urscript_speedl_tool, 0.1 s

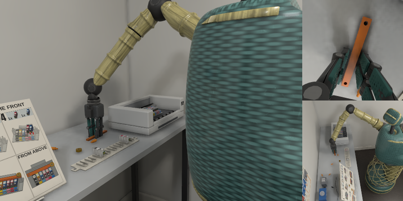R -281 390 1155, -1 100 0, 91 0 -42, 26. Base. Camera 409, 0 20 98, 100 2 0

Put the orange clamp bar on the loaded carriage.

speedl(in_tool([0.000, 0.000, 0.000, 0.00, 0.00, 0.00]), a=5)
rq_move(255)
set_base([0.000, 0.000, 0.00])
